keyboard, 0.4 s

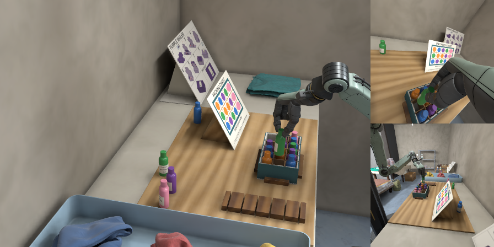R 311 714 1328, -16 99 -3, -44 -5 90, 4, tips 20 41 149, 21 75 150, 8 54 76, -13 51 67. Base. Camera 908, 0 46 89, 100 0 0

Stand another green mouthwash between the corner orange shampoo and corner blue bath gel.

> f3 x4 thumb 1 -1 0 ring 0 1 0
